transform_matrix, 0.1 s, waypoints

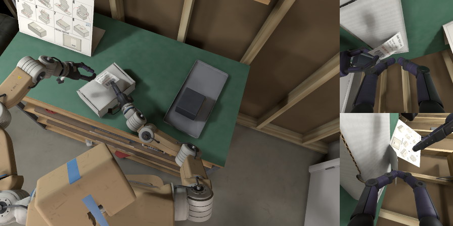R 570 41 126, 85 49 -20, 14 15 98, 0, tips 0 -4 145, 0 6 146. L 607 132 169, 34 -58 -74, 86 50 0, 3, tips 0 10 146, 0 -10 146. Base. Camera 2 -112 1230, 36 -10 -93, -2 -100 9
right matrix: -0.508 0.143 0.849 0.570 0.860 0.147 0.490 0.041 -0.055 0.979 -0.197 0.126; gripper: 0.000; thumb: 0.000 -0.004 0.145; index: 0.000 0.006 0.146
left matrix: -0.373 0.865 0.337 0.607 0.641 0.503 -0.580 0.132 -0.671 -0.001 -0.741 0.169; gripper: 0.003; thumb: 0.000 0.010 0.146; index: 0.000 -0.010 0.146
base: 0.000 0.000 0.000

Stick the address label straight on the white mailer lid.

right matrix: -0.513 0.214 0.831 0.567 0.854 0.222 0.470 0.036 -0.083 0.951 -0.297 0.115; thumb: 0.000 0.018 0.130; index: 0.000 -0.028 0.122
left matrix: -0.373 0.864 0.337 0.621 0.642 0.503 -0.579 0.101 -0.670 0.001 -0.742 0.137; gripper: 0.004; thumb: 0.000 0.010 0.145; index: 0.000 -0.009 0.146
base: 0.000 0.000 -0.001
